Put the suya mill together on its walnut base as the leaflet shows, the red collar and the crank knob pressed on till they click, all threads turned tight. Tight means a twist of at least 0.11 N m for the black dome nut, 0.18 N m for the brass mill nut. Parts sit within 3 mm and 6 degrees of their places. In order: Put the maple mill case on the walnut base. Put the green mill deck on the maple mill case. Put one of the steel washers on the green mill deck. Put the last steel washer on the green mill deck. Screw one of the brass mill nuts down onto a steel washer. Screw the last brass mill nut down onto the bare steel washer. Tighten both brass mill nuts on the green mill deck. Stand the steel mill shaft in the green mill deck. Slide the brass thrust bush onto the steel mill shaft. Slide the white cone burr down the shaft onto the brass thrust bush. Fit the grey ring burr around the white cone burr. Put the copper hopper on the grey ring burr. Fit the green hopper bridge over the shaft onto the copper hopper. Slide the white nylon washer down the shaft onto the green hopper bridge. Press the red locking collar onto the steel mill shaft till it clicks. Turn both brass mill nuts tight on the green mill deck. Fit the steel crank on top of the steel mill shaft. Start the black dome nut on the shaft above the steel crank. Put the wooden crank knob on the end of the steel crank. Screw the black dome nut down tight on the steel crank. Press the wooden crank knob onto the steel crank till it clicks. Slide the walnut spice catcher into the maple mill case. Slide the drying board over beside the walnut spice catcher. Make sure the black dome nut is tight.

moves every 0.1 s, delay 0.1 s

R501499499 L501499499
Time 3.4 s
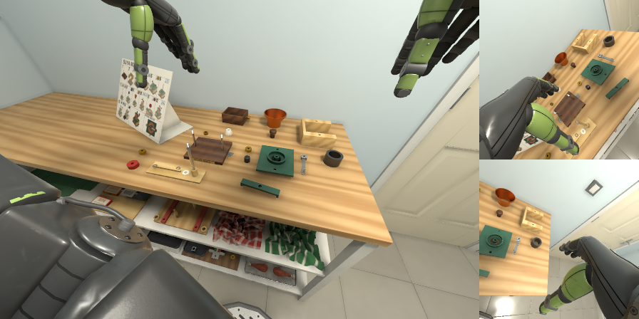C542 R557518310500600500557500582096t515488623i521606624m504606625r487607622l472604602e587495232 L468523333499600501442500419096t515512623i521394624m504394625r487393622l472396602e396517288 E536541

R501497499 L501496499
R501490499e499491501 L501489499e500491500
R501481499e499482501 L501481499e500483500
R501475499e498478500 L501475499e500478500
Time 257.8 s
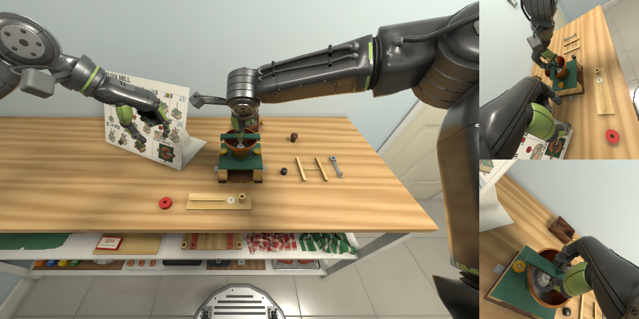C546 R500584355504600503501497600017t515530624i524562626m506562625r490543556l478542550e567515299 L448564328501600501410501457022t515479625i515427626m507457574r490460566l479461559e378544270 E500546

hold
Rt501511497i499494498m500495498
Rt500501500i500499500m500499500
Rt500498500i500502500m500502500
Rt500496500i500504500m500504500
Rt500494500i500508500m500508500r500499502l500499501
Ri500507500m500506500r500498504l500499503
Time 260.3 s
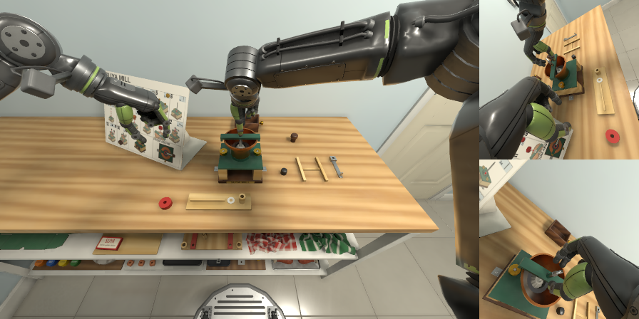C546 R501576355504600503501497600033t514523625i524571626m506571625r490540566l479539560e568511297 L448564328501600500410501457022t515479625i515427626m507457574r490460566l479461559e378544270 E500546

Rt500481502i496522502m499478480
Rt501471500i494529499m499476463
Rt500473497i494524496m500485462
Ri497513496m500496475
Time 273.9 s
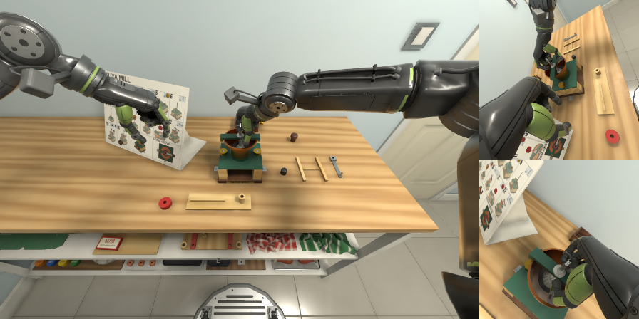C546 R500586355476597495474499597020t517523607i517571608m506544572r490539563l479538557e587526299 L448564328501600501410501457022t515479625i515427626m507457574r490460566l479461559e378544270 E500546

Rm500500501
Rr500500502l500500502
hold
Rr500501501 Lt500503501i500496501m499500504
Rr500501501 Lt500513501i501485501m498495522
Lt500524500i504475500m498472543
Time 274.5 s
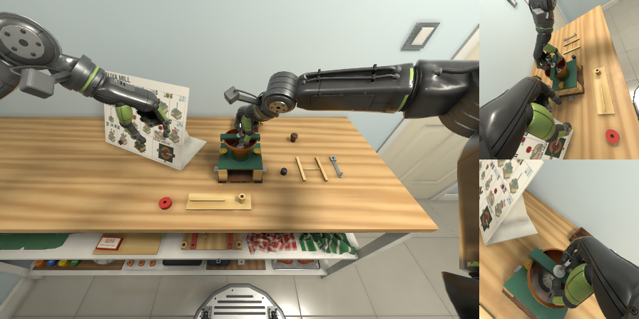C546 R500586355476597495474499597019t517523606i517571608m506544574r490540565l478539559e587526299 L448564328501600501410501457026t515481625i515424627m506457578r490460566l479461559e378544270 E500546

Lt500528498i507475498m501448543
Lt500520497i505484497m502446525
Li504493498m501467506
Lm500484500
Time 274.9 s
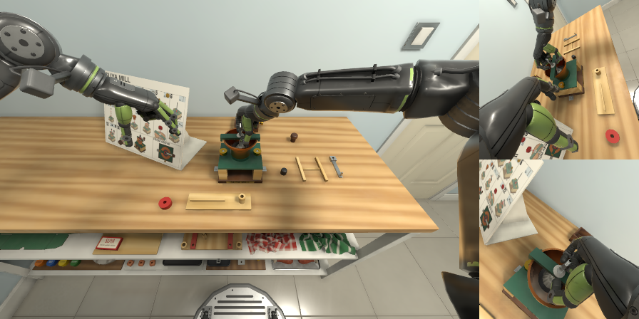C546 R500586355476597495474499597019t517523606i517571608m506544574r490540566l478539559e587526299 L448564328501600501410501457096t515510624i522396625m506403626r490460566l479461559e378544270 E500546

hold
Lm500497500
R502499499 Lt500496501i500502500m500502499
R509492501 L499510495500497500500t500483502i500512501m500512500
R519482503 L496525491500494500500t500483501i500510500m500512500
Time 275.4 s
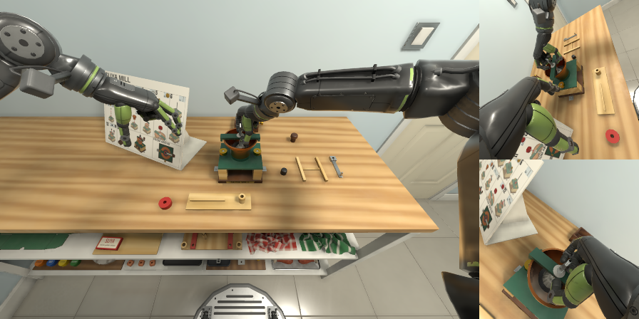C546 R500586355476597495474499597019t517523606i517571608m506544574r490540566l478539559e587526299 L448564328501600501410501457096t515511623i523397625m506395625r490460566l479461559e378544270 E500546

R525479500500496499500 L493537487500491500500t500487500i500507499m500513500
R528484493500492498500 L492545484500488501500t500491500i500507499m500512500
R529488487501488497500 L491549483500488501500t500497500i500499500m500503500
R531489482502484496500 L491549484501488500500t500492500i500502500m500501500r500500499
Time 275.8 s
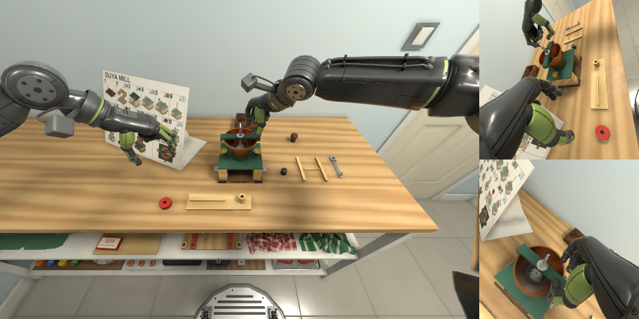C546 R510579355478597493468499595019t517523606i517571608m506544574r490540566l478539559e595526295 L445580323500600500416500445067t515493624i523410626m506411625r490460566l479461559e373550260 E500546

R532489480502482495500e527504481 L492543485501488500500t500498500i500504500m500505500r500500501
R532489479502482495500e525504480 L494536487500488500500i500503500m500505500r500500501
R532488479502482496500 L495532491500492500500i500504500m500504500
R532489479502482496500 L497530494i500504500
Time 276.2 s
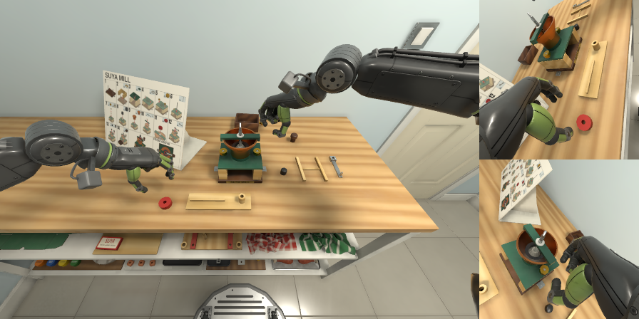C546 R524574347486599492446499584019t517523606i517571608m506544574r490540566l478539559e607528286 L441599317500600501428501431058t515488624i523413626m506416625r490460566l479461559e369555249 E500546

R532489479503482496500 L499525496
R532490479503482496500 L499520498t500496500i501500500m500502500r500500499
R530490480503483496500 L500512499t500500499i500501500m500501500
R528490481503484497500 L500504499t500501500i500501500
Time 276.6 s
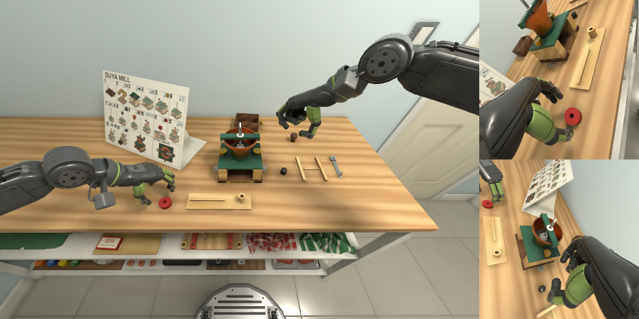C546 R538570338494600494425499566019t517523606i517571608m506544574r490540566l478539559e617532277 L440611316501600501429501429056t515488624i524417626m506418625r490460566l479461559e368557247 E500546

R525491483503486497500e512503483 Lm500499500
R521492485502488497500
R516493488502491498500
R513495491502493499500
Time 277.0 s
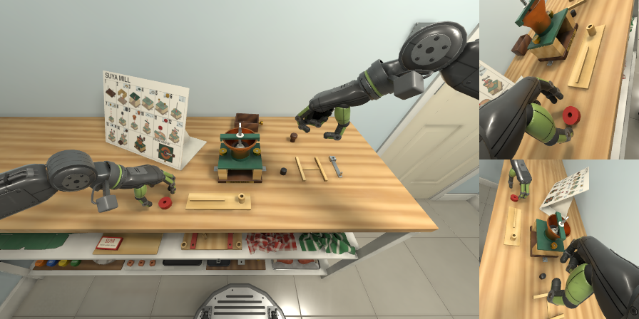C546 R549566331499600498413500548019t517523606i517571608m506544574r490540566l478539559e623535270 L440612316501600501429501429056t515489624i524418626m506418625r490460566l479461559e368557247 E500546

R508497494501495499500
R503498497
hold
hold
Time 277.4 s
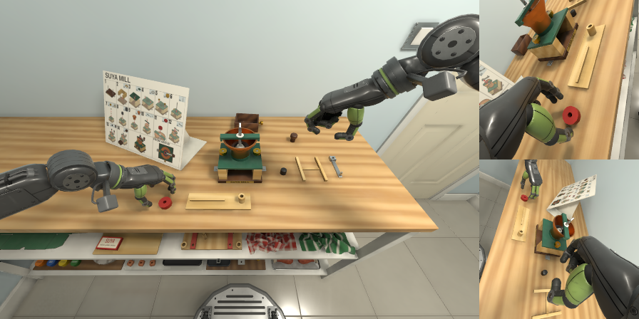C546 R553565329501600500409501542019t517523606i517571608m506544574r490540566l478539559e624536268 L440612316500600501429501429056t515489624i524418626m506418625r490460566l479461559e368557247 E500546

hold
hold
L501499499
R500499499 L501499499
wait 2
L501510499
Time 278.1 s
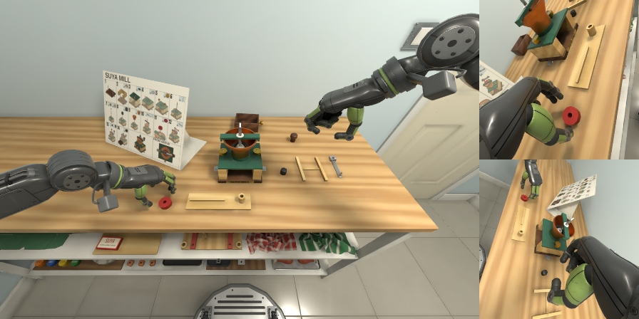C546 R553565329501600500409501542019t517523606i517571608m506544574r490540566l478539559e624536268 L440612316500600501429501429056t515489624i524418626m506418625r490460566l479461559e368557247 E500546

L501520499t500495500i500505500m500505500
L501520499i500502500m500502500
L501514499i500503500m500503500
L500508498t500494499i500504499m500503499
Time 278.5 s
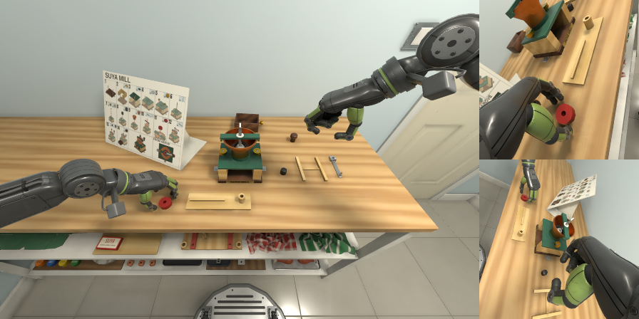C546 R553565329501600500409501542019t517523606i517571608m506544574r490540566l478539559e624536268 L441620316501600501429501429049t515485624i524421626m506420625r490460566l479461559e369558248 E500546

Lt500501500i500501500m500501500
Lt500501500
Lt500497500i500504500m500504500
R500499499
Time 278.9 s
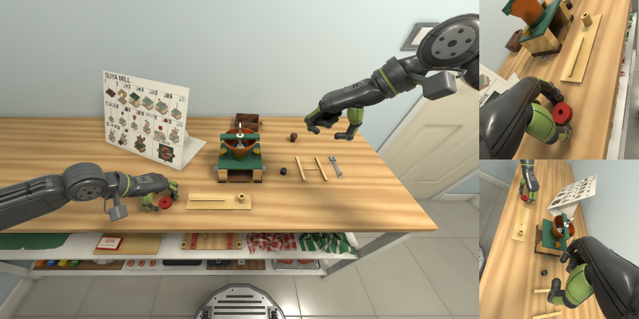C546 R553565329501600500409501542019t517523606i517571608m506544574r490540566l478539559e624536268 L440621316501600501429501429047t515484624i524422626m506422625r490460566l479461559e369559248 E500546

Li500505500m500505500
Lt500496500i500505500m500504500
Li500505500m500504500
Lt500497500i500505500m500505500
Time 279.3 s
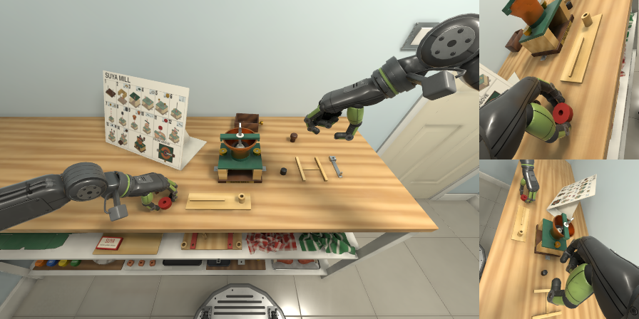C546 R553565329501600500409501542019t517523606i517571608m506544574r490540566l478539559e624536268 L440621316501600501429501429035t515479624i524429625m506428625r490460566l479461559e369559248 E500546

Lt500502500i500499500m500504500
Lt500497500i500502500m500501500
Lt501488498i499506499m500503499r500500498l500499499
Lt501483497i499508498m500505498r500500497l501500497
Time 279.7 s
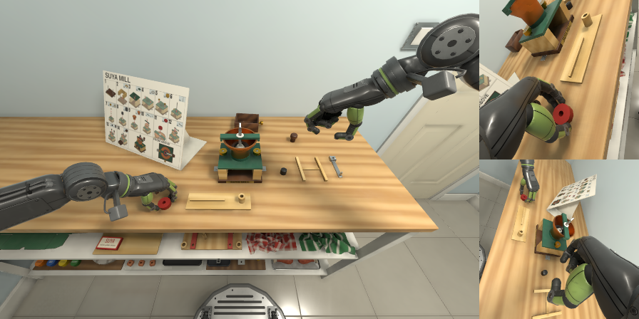C546 R553565329501600500409501542019t517523606i517571608m506544574r490540566l478539559e624536268 L440621316501600501429501429034t515479624i524430626m506431625r490460566l479461559e369559248 E500546

Lt501487497i499506498m500504498r500500497l501499497
Lt501487497i499507498m500506498r500500497
Lt501487497r500500497l500500498
Lt501486497r500500497l500500498
Li499508498r500500497l500500498
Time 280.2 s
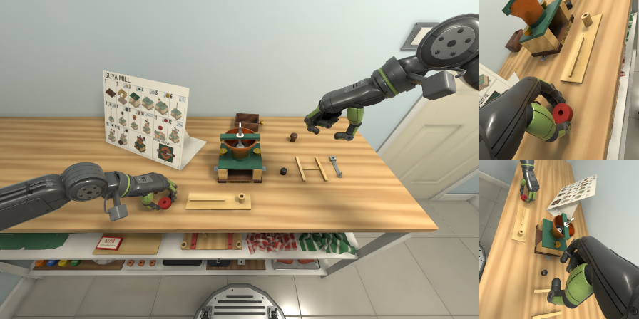C546 R553565329501600500409501542019t517523606i517571608m506544574r490540566l478539559e624536268 L440621316501600501429501429032t515477624i524431625m506430625r490460561l479460555e369559248 E500546

L501496500m500507498r500499497l500499498
L503483501t501485496l500499498
L506469503500499500500r500499498l500499498
L513463507500496500500t501484496e503491515
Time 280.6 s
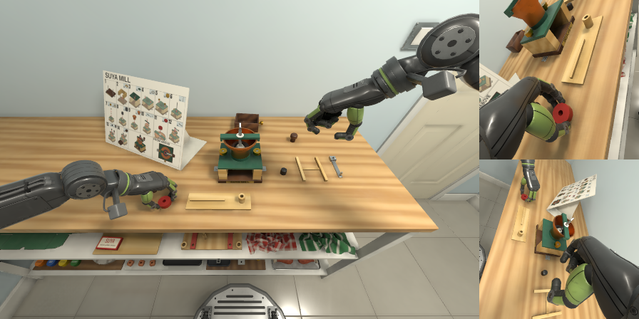C546 R553565329501600500409501542019t517523606i517571608m506544574r490540566l478539559e624536268 L441618316501600501429501429031t515477624i524431625m506431625r490459558l479460553e369558249 E500546

L522462512500494500500i499509498r499499499l500499499
L528460517500492500500m500508497
L530460518500492500500t501483496r499499499
L530460518500492500500
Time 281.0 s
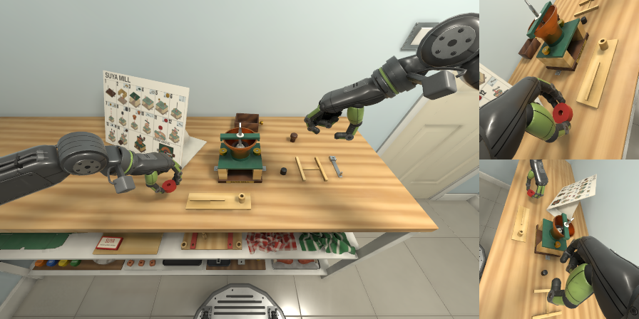C546 R553565329501600500409501542019t517523606i517571608m506544574r490540566l478539559e624536268 L449602321501600501435501424031t515477624i524431625m506431625r490458557l478458551e372555259 E500546

L530460517500492500500t501482496r500499499
L531460518501491500500
L532462518501491500500e528479537
L533465519500491500500e532476535
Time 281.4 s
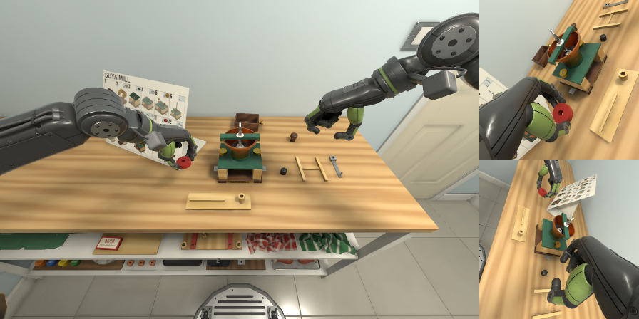C546 R553565329501600500409501542019t517523606i517571608m506544574r490540566l478539559e624536267 L462585330500600501446501416031t515477624i524431625m506431625r490457556l478458551e381548276 E500546

L535467521500492500500e535477533
L537470522501493500500e539479531
L538473523501493500500e542479528
L539477523501493500500
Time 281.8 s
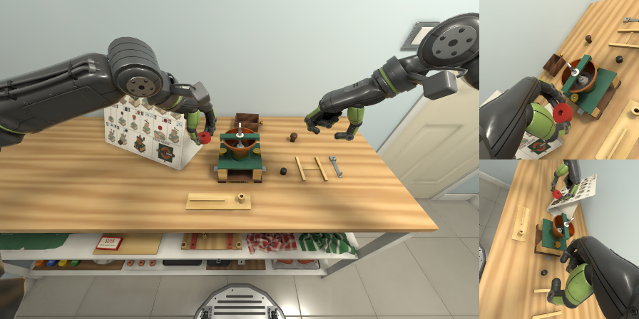C546 R553565329501600500409501542019t517523606i517571608m506544574r490540566l478539559e624536267 L478570339500600501456501410031t515477624i524431625m506431625r490457556l478458551e396538291 E500546

L539479523501492500500
L536481522500493500500
L531484519500494499500
L521497513501494499500
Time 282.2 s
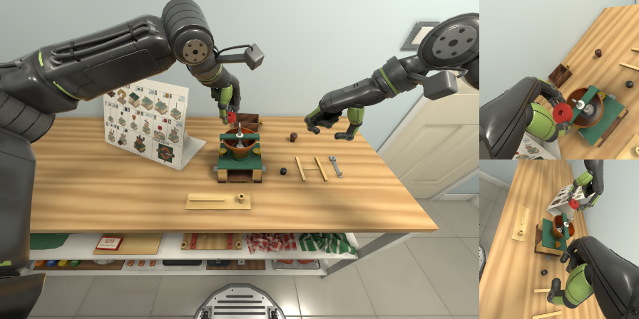C546 R553565329501600500409501542019t517523606i517571608m506544574r490540566l478539559e624536267 L495561350500600500467500406031t515477624i524431625m506431625r490457556l478458551e416531301 E500546

L511510506501495500500
L503517502501497500500
L499516500
L498509499
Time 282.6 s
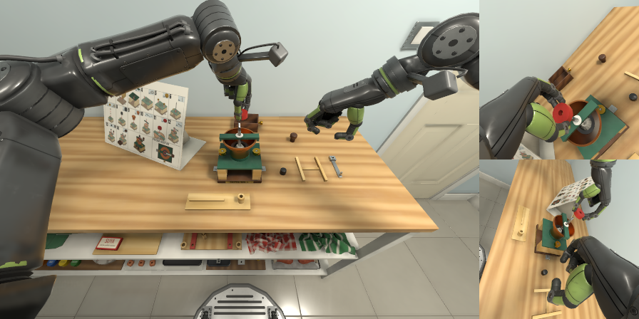C546 R553565328501600500409501542019t517523606i517571608m506544574r490540566l478539559e624536267 L501564354500600501474501404031t515477624i524431625m506431625r490457556l478458551e424531304 E500546

hold
hold
hold
hold
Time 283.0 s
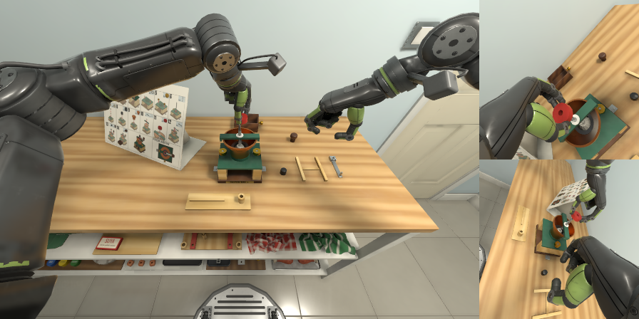C546 R553565328501600500409501542019t517523606i517571608m506544574r490540566l478539559e624536267 L501567355500600501474501404031t515477624i524431625m506431625r490457556l478458551e424532304 E500546

hold
L498499499
L497499499
hold
hold
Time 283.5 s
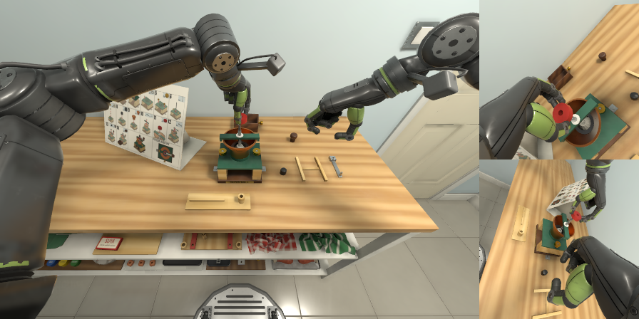C546 R553565329501600500409501542019t517523606i517571608m506544574r490540566l478539559e624536267 L501567355500600501474501404031t515477624i524431625m506431625r490457556l478458551e423533304 E500546

hold
L499499498
L498500498500500501500
L497502498
L498503499
L498504499
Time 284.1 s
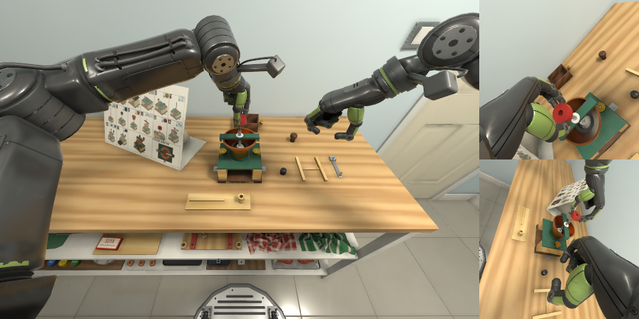C546 R553565329501600500409501542019t517523606i517571608m506544574r490540566l478539559e624536267 L500568354499600501474501404031t515477624i524431625m506431625r490457556l478458551e423533304 E500546

L498504499
L499505499e500500500
L499505499
L499504499
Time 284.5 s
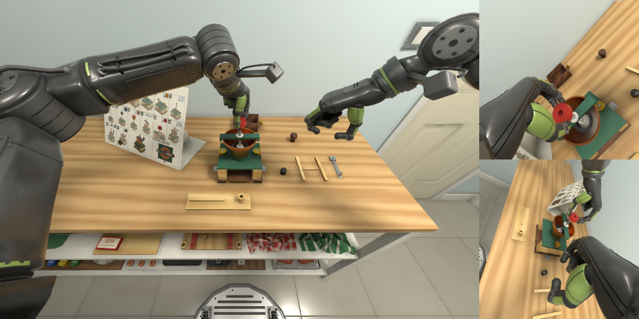C546 R553565328501600500409501542019t517523606i517571608m506544574r490540566l478539559e624536267 L500570354499600501474501404031t515477624i524431625m506431625r490457556l478458551e423533304 E500546

L499504499
L499504499
L499505498
L499505498
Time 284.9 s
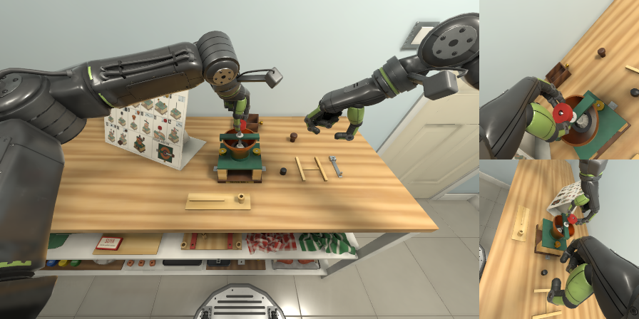C546 R553565329501600500409501542019t517523606i517571608m506544574r490540566l478539559e624536267 L500572354499600501474501404031t515477624i524431625m506431625r490457556l478458551e422534304 E500546

L498504499t500481495i499510498m500509497
L498504499
L499505499
L499505499
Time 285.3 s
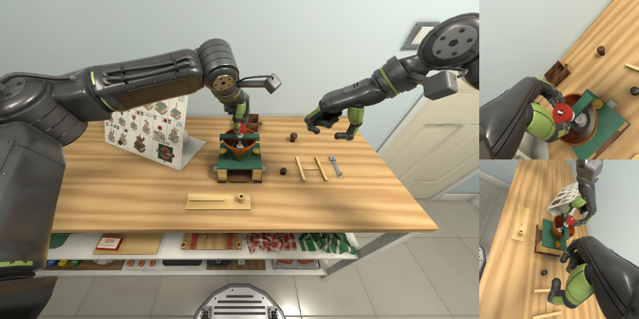C546 R553565329501600500409501542019t517523606i517571608m506544574r490540566l478539559e624536267 L500575354499600501474501404031t514477624i524431625m506431625r490457556l478458551e422536304 E500546

L499505499
L499499499
hold
hold
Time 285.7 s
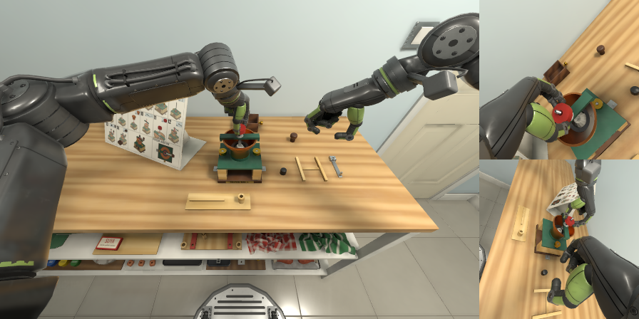C546 R553565329501600500409501542019t517523606i517571608m506544574r490540566l478539559e624536267 L500575354499600501474501404031t514477624i524431625m506431625r490457556l478458551e422536305 E500546

hold
Lt502481495i498509498
hold
hold
hold
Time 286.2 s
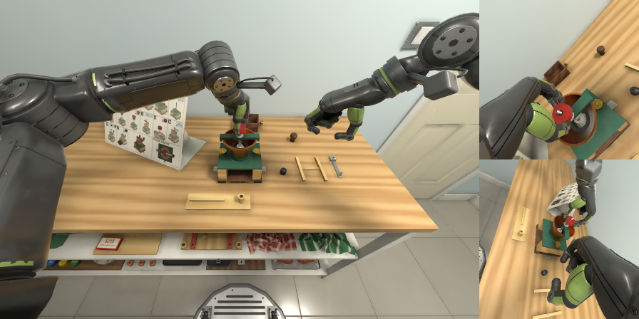C546 R553565328501600500409501542019t517523606i517571608m506544574r490540566l478539559e624536267 L500575354499600501474501404031t514477624i524431626m506431625r490457556l478458551e422536305 E500546

L499500499499500500500
L498502499
L498504499
L499505499
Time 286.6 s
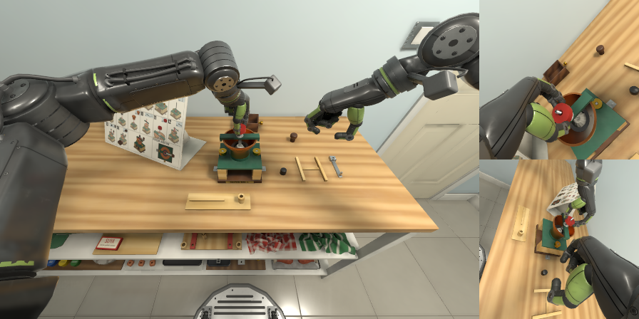C546 R553565329501600500409501542019t517523606i517571608m506544574r490540566l478539559e624536267 L500576354499600500474500404031t515477624i524431626m506431625r490457556l478458551e422536305 E500546

L499505499
L499505498
L499504498
L499504499
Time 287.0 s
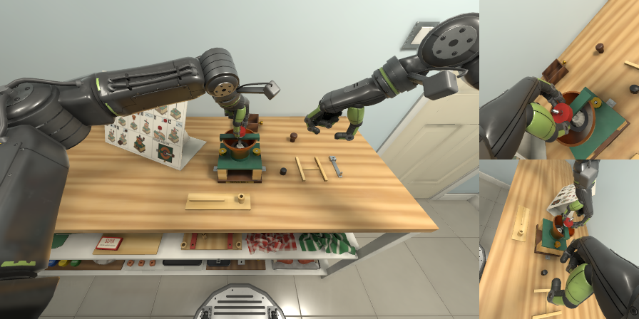C546 R553565328501600500409501542019t517523606i517571608m506544574r490540566l478539559e624536267 L500578354499600500474500404031t515477624i524431626m506431625r490457556l478458551e422538305 E500546

L499503499
Lt503481495
hold
hold
